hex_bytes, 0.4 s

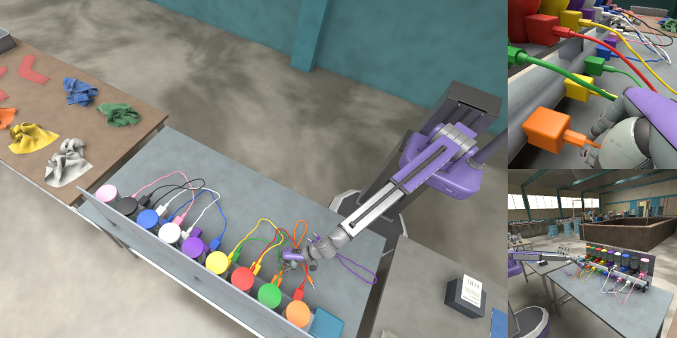R 199 1256 321, -27 85 -46, -86 0 50, 0, tips 14 41 120, 16 59 122, 6 35 80, -8 29 69, -16 30 60. Base. Camera 1309, 5 83 56, 100 -6 0

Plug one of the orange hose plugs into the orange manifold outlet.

82180480B800800800FFF8008008008008008007FE7F97CA8038017D97F880C7F4800800800
